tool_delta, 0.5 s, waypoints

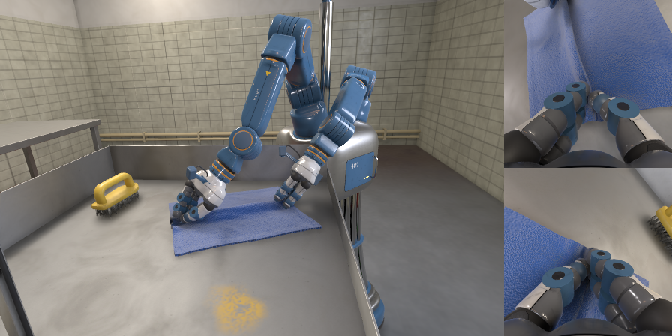R -171 322 629, -69 69 -24, -57 -31 76, 0, tips 0 -8 117, 15 7 119, -14 11 121. L 72 320 697, -64 73 -25, -3 29 96, 0, tips 0 12 117, 15 -7 119, -14 -11 121. Camera 1275, -1 32 95, 100 4 0

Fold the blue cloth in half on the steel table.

R549508465505503506500t500512492i500495497m499489495 L530467449509496509500t500484493i500508496m498512494
